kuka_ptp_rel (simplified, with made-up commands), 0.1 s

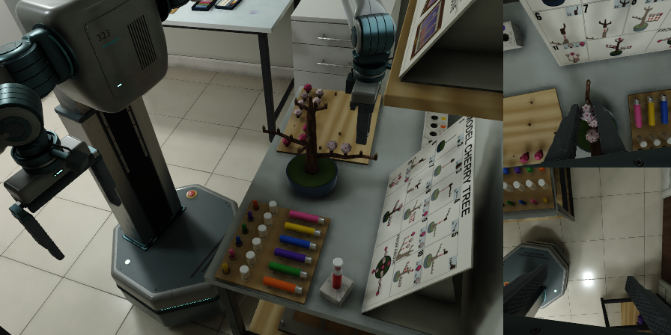R joints 98 80 -78 135 105 -103 57, 382 -400 288, 0 0 -100, 0 -100 0, 128. L joints 102 26 -107 82 102 -80 66, 692 152 199, 0 0 -100, 22 -98 0, 25. Torso joints 687. Camera 950 -576 868, -46 54 -71, 82 55 -11

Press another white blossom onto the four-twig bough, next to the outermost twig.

L: PTP_REL {A1 -0.54, A2 0.03, A3 -0.07, A4 -0.01, A5 -0.43, A6 0.38, A7 0.04}
L: GRIP(0.0)
